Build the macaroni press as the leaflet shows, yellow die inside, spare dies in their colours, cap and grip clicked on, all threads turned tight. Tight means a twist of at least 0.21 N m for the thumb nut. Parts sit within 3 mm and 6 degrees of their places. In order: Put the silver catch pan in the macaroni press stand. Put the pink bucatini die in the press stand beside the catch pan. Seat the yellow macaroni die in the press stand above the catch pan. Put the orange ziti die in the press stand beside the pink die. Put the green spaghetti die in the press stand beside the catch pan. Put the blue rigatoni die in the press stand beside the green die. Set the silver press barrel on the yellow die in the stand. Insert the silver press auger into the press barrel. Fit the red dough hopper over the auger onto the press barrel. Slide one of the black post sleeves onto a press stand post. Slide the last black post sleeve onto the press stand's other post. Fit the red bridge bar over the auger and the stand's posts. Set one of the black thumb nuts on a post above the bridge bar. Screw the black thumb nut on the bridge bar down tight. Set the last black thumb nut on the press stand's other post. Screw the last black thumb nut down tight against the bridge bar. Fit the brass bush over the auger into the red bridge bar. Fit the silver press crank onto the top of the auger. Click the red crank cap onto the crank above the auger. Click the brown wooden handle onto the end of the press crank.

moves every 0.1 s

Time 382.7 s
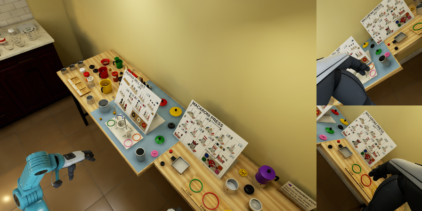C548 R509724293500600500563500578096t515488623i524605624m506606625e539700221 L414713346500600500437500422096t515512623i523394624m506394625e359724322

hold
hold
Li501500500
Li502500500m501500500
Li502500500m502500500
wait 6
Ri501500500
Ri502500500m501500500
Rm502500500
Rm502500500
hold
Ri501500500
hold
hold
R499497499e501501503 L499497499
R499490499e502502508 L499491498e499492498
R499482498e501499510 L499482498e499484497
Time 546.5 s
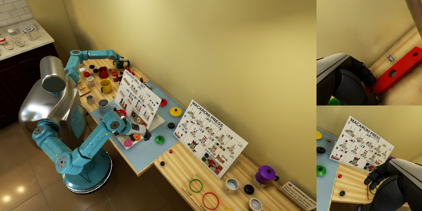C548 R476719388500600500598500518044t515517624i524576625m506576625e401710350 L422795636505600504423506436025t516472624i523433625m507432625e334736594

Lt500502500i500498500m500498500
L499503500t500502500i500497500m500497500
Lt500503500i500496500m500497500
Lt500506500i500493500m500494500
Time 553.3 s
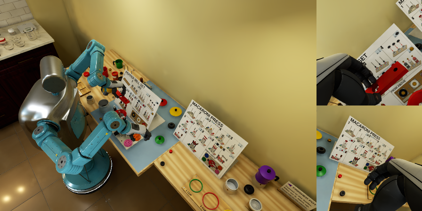C548 R476719388500600500598500517044t515517624i524576625m506576625e401709350 L439727472504600504424506436023t516471624i523434625m506433626e401676527

L493508450
L494506461
L496505473
L498502486
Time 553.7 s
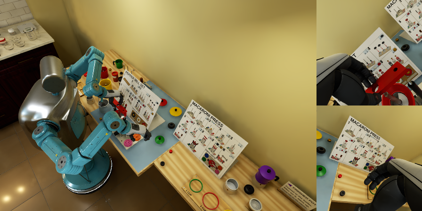C548 R476719388500600500598500517044t515517624i524576625m506576625e401709350 L436729457504600504424506436023t516471624i523434625m506433626e403677511

hold
hold
hold
hold
L499502499504500496500
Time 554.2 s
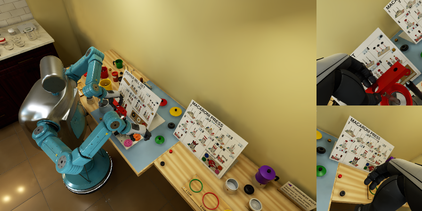C548 R476719388500600500598500518044t515517624i524576625m506576625e401709350 L436729456504600504424505436023t516471624i523434625m506433626e403678510

L498505498508500492500t502491497m500508496
L497507497509501490500
L497507498509501491500e501505487
L498510499506500494500e505509491
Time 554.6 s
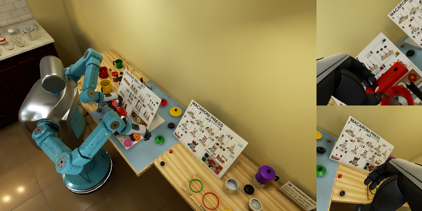C548 R476719388500600500598500517044t515517624i524576625m506576625e401709350 L436732456517597515425522438023t517472624i524435625m507433625e401678504

L500514500502500498500
L500517500
L500516500
L500512500
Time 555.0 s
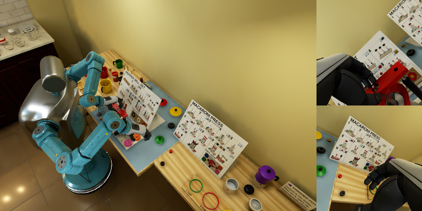C548 R476719388500600500598500517044t515517624i524576625m506576625e401710350 L436738456518597517425525438023t517472624i524435625m507433625e404681503

L500508500e506508500
L500506500e508510500
L500506500e507509501
L500504500e504506500
